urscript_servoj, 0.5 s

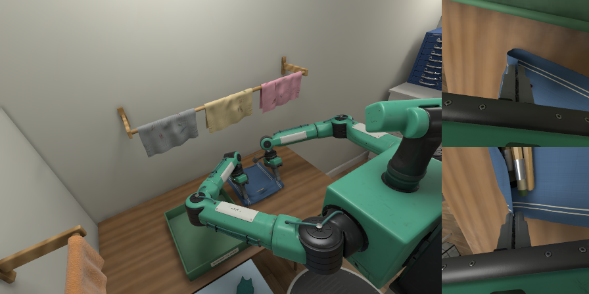R joints 81 16 -96 76 108 -93 -30, 556 -29 835, -47 2 -88, 88 -2 -47, 2. L joints 79 33 -94 84 103 -98 -41, 558 185 833, -47 1 -88, 88 -2 -47, 2. Torso joints 593. Base. Camera -103 559 1730, 74 -32 -60, -48 -87 -13
servoj([1.4104, 0.2804, -1.6721, 1.3240, 1.8887, -1.6206, -0.5161]) # right
rq_move(250) # right
servoj([1.3875, 0.5838, -1.6371, 1.4638, 1.8044, -1.7049, -0.7082]) # left
rq_move(251) # left
set_torso([0.593])
set_base([0.000, 0.000, 0.0000])

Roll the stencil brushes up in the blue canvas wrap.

servoj([1.3827, 0.2045, -1.6832, 1.1148, 1.9925, -1.7317, -0.6311]) # right
rq_move(248) # right
servoj([1.3597, 0.4963, -1.6409, 1.2660, 1.8837, -1.8213, -0.7979]) # left
rq_move(248) # left
set_torso([0.591])
set_base([0.000, 0.000, -0.0002])
